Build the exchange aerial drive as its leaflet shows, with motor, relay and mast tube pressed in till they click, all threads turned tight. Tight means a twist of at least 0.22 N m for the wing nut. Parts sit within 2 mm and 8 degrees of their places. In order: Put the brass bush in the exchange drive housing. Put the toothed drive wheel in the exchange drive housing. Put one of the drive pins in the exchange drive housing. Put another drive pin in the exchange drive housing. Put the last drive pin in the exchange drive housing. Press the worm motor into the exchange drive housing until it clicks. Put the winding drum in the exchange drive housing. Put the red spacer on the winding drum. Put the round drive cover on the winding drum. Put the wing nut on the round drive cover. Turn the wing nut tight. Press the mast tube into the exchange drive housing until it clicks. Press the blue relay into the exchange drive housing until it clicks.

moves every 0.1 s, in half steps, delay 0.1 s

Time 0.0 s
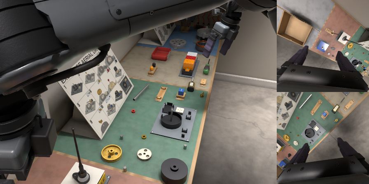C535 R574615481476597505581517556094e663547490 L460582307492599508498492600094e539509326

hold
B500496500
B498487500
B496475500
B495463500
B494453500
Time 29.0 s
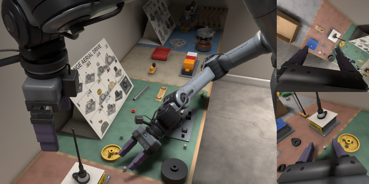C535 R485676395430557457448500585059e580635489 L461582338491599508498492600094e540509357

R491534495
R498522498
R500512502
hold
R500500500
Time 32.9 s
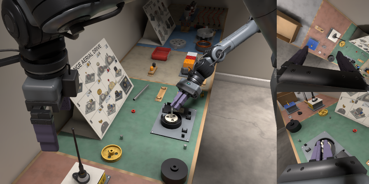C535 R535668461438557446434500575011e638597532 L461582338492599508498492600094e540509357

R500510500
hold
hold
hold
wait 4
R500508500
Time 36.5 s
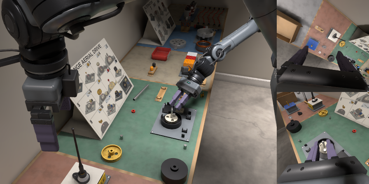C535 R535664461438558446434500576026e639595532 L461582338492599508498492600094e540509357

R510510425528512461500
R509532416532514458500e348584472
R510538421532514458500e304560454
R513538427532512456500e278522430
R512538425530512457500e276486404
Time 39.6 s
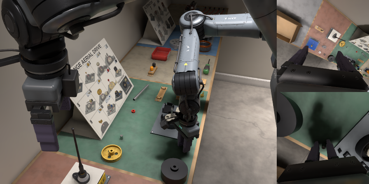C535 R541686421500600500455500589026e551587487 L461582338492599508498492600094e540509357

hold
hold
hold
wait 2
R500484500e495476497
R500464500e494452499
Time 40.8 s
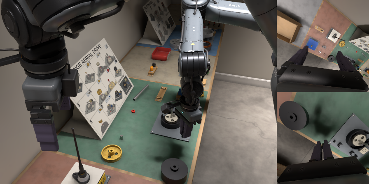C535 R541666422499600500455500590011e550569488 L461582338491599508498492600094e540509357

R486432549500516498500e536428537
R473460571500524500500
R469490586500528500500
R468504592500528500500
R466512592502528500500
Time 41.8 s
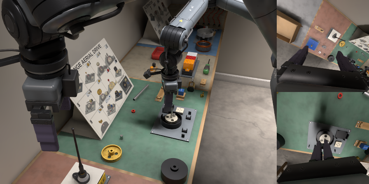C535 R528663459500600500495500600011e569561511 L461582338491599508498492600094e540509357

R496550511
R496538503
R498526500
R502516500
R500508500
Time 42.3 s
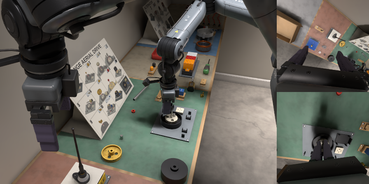C535 R527673461500600500498500600011e568568511 L461582338491599508498492600094e540509357

hold
hold
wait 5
R500508500
R500516500
R502518500
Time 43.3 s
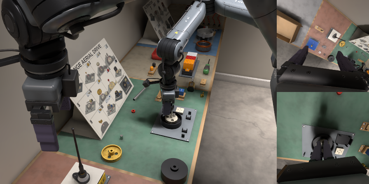C535 R527675461500600500498500600011e568569511 L461582338492599508498492600094e540509357

R502514502
R500510502
R498510500
R500510498
R500510500
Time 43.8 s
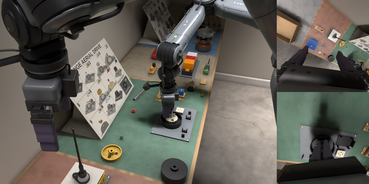C535 R527678461500600500498500600011e567572511 L461582338492599508498492600094e540509357

hold
R500502500
hold
hold
hold
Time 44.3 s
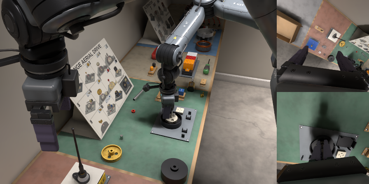C535 R527680461500600500498500600011e567572511 L461582338492599508498492600094e540509357

R500502500500500500510
R500502500500500500505
hold
hold
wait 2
R500496500
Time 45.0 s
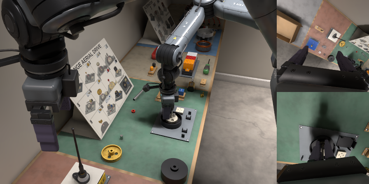C535 R527680461500600500498500600016e567573511 L461582338492599508498492600094e540509357

R500486500
R500482500
R500484500
R500490500
hold
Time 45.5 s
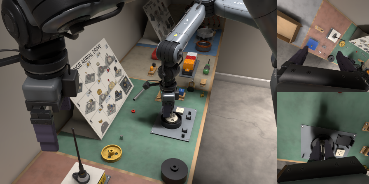C535 R527676461500600500498500600016e567571511 L461582338492599508498492600094e540509357

hold
hold
R498484498500500500510
R491472493500502500500
R464474479500508500500
R439486463500514500500
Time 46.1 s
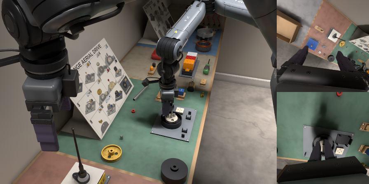C535 R525672460500600500499500600016e567569511 L461582338492599508498492600094e540509357

R424498453500516500500
R417508450500518500500
R415510451500518500500
R415510449500518500500
R417510450500518500500
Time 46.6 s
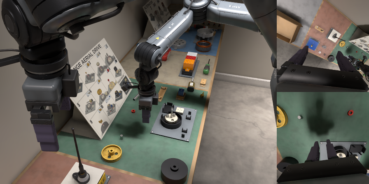C535 R503673447500600500516500599026e554572494 L461582338491599508498492600094e540509357

R419510452500518502500
R431508460500516502500
R444508468500512502500
R460506478500508502500
R475502486500504500500
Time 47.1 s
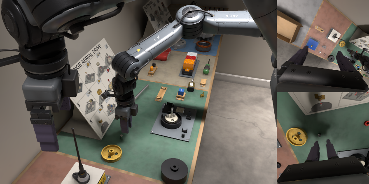C535 R484675436500600500530500595026e544578471 L461582338491599508498492600094e540509357

R487502494500502500500
R493502497
hold
hold
hold
R498512502
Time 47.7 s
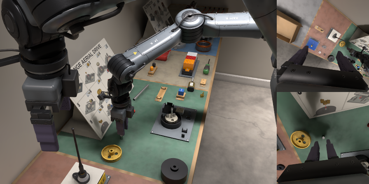C535 R482676435500600500531500595026e543579465 L461582338492599508498492600094e540509357

R498524502
R498536502
R496540503
R498532502
R500520500
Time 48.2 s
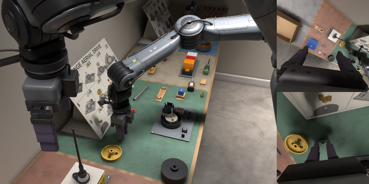C535 R481684435500600500531500595026e543584463 L461582338492599508498492600094e540509357

R500510500
hold
hold
R500500500500502500482
hold
hold
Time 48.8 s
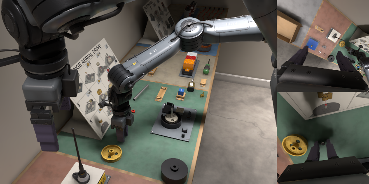C535 R481686435500600500532500595026e543586462 L461582338492599508498492600094e540509357

hold
hold
hold
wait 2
R502484502
R511470504500502500500
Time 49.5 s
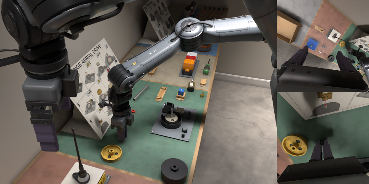C535 R481686435500600500532500595011e543586462 L461582338492599508498492600094e540509357

R535462515500510500500
R563460524500520500500e519462592
R580458530500524500500
R586458529500526498500
R586460531500526498500e537458581
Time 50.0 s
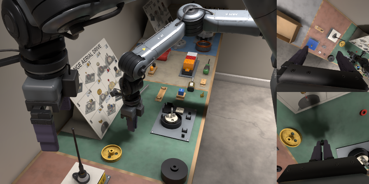C535 R493675440499600500544500590011e547577481 L461582338492599508498492600094e540509357

R586460531500526498500e540456575
R588460533500526498500e543458566
R588462531500526498500e546454561
R586468531500526498500e548468557
R582478530500526498500e547486553
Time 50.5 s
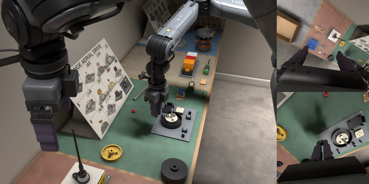C535 R517664448499600500565501576011e559566501 L461582338492599508498492600094e540509357

R569502524500522498500
R554528520500516498500
R534544511500510500500
R515546506500504500500
R504538501
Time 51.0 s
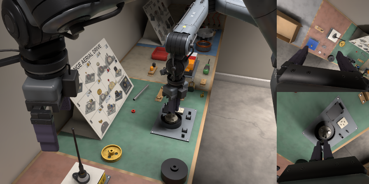C535 R534667454500600500577500563011e568568512 L461582338492599508498492600094e540509357

R500528500
R500516500
R500508500
hold
hold
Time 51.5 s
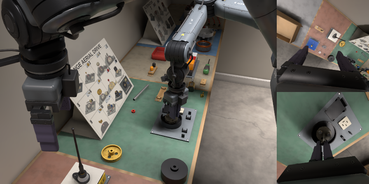C535 R535674454500600500577500563011e568572511 L461582338492599508498492600094e540509357

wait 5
R500508500
R498518502
R500518502
R500514500
R500512500
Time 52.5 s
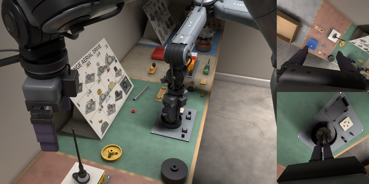C535 R535676455500600500577500563011e567574511 L461582338492599508498492600094e540509357

R500512500
R500510500
R500510500
hold
hold
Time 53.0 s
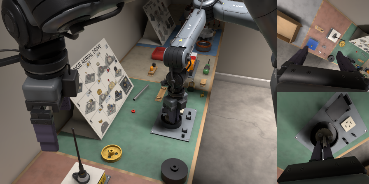C535 R535679455500600500577500563011e567576511 L461582338492599508498492600094e540509357

R500502500500500500510
R500502500500500500505
hold
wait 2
R500492500
R500484500
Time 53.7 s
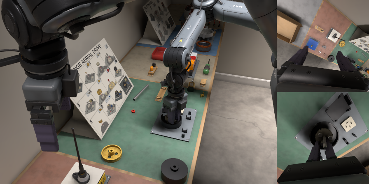C535 R535680455500600500577500563021e567576511 L461582338492599508498492600094e540509357

R500482500e500480500
R500486500e500484500
R498492500
hold
hold
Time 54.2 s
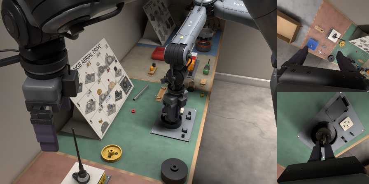C535 R535676455500600500577500563016e567573511 L461582338492599508498492600094e540509357

R500500500
hold
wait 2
R500484500500500500536
R500466500
R500442500
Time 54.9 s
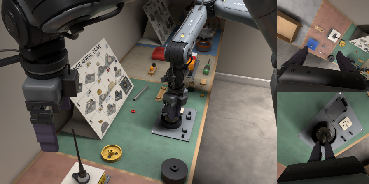C535 R535673454500600500577500563016e567572511 L461582338492599508498492600094e540509357

R503426504500502500500e516452510
R509424521500508500500e529432514
R517438544500516500500e544440523
R529476566500524498500
R535510581500530498500
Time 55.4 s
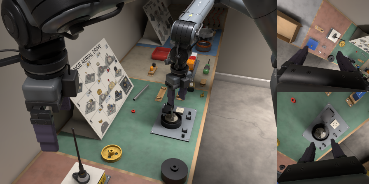C535 R537656461499600500583501556052e574559515 L461582338492599508498492600094e540509357

R538526587500532500500
R537528589500534500500
R538528589500534500500
R538526587502532500500
R538528587502532500500
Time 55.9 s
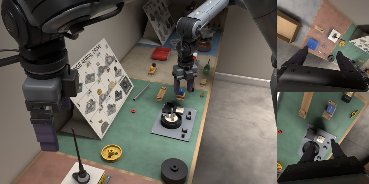C535 R548663486500600500596500527052e597565529 L461582338491599508498492600094e540509357

R536528587500534500500
R537526589500534500500
R537526589500532500500
R536526587502532500500
R536526583502532500500
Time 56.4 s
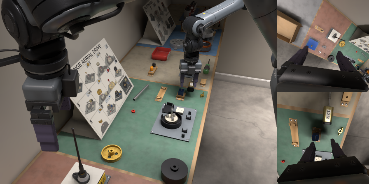C535 R558670510500600500600500496052e619572535 L461582338492599508498492600094e540509357

R532522572500526500500
R526518559500522500500
R517512542500516500500
R510508527500510500500
R504504515
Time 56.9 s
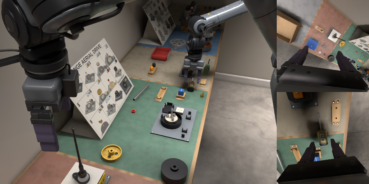C535 R566675527500600499597500474052e631575535 L461582338492599508498492600094e540509357

R501502508502502500500
R500500502
hold
hold
hold
R500512500500502500500
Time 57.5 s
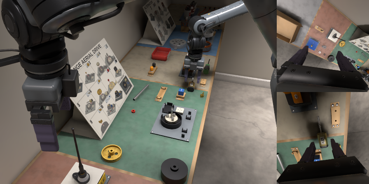C535 R566676528500600500596500473052e632576535 L461582338492599508498492600094e540509357

R500524498
R500536498
R500542498500502500500
R500534498
R500520500
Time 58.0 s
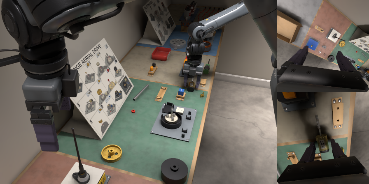C535 R566684528500600500596500471052e629577536 L461582338492599508498492600094e540509357

R500510500
hold
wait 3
R500498500500500500471
hold
hold
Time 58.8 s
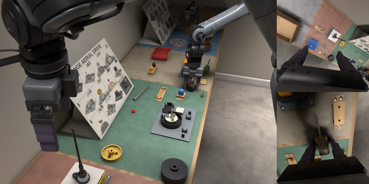C535 R566686528500600500596500471052e628578536 L461582338492599508498492600094e540509357

hold
hold
hold
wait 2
R500484500
R498462498500494500500
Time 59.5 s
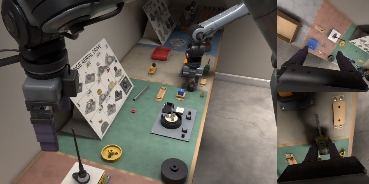C535 R566686528500600500596500471035e628578536 L461582338492599508498492600094e540509357

R490442489500476500500
R482436478500458500500
R477454469500442500500
R474478464500434500500
R474492464500432500500e463488498
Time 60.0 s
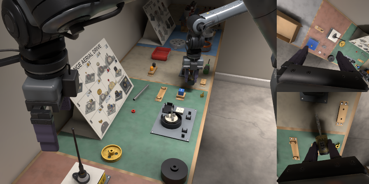C535 R563673524500600500600500501035e629575536 L461582338492599508498492600094e540509357

R472496464500430500500e461488498
R472496464500430500500e461488498
R474496464500432500500
R472496464500432500500
R472498464500430500500
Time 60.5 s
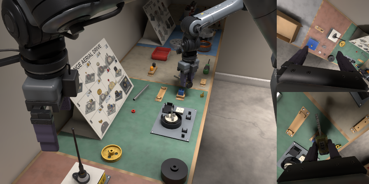C535 R555671513500600500578500563035e618572535 L461582338491599508498492600094e540509357

R472496464498430500500
R474496464500430500500
R474496464500430500500e456486489
R474496464500432500500e458484489
R472494466500432500500e457488487
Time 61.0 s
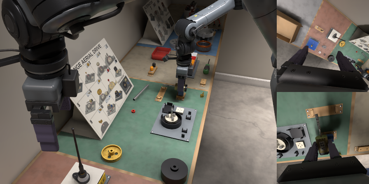C535 R548671503500600500521500598035e606570533 L461582338492599508498492600094e540509357

R474496464500430500500e459490486
R474496464500430500500e459492484
R474496464500432500500e459492484
R472494464500432500500e459486482
R472496464500430500500e458486480
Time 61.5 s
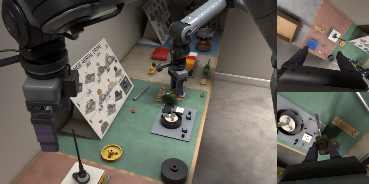C535 R540670493500600500456500590035e595567529 L461582338492599508498492600094e540509357

R474498464500430500500e458490476
R474498466498432500500e462490478
R477508469498440500500
R480520475500452500500
R490530485500472500500
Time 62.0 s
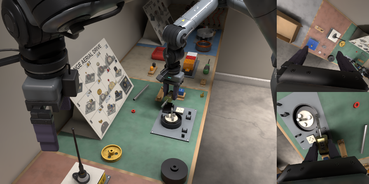C535 R533670483500600500411500545035e583565523 L461582338491599508498492600094e540509357

R495528495500488500500
R500518502
R500508500
R500502500
hold
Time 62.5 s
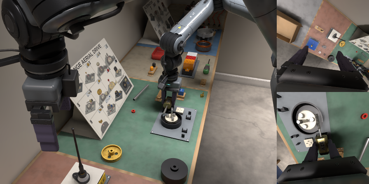C535 R532677481500600500405500532035e579568521 L461582338492599508498492600094e540509357

hold
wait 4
R500504500
R500510498
R500512498
R500512500e503516504
